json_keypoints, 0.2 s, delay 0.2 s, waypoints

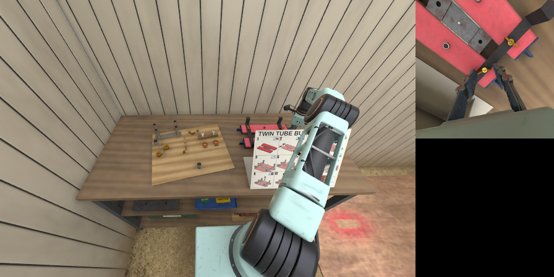R 595 -374 58, 0 0 -100, 82 -57 0, 46. Base. Head -2 48. Camera -2 132 728, 66 -2 -75, -3 -100 0
{"arm": {"points": [595.0, -374.0, 177.9, 568.0, -355.4, 57.8, 622.0, -393.3, 57.9]}, "base": [0.0, 0.0, 0.000], "head": [-0.033, 0.845]}

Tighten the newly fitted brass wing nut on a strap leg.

{"arm": {"points": [594.3, -374.0, 177.7, 566.1, -357.1, 57.6, 622.5, -391.4, 57.7]}, "base": [0.0, -0.4, 0.000]}
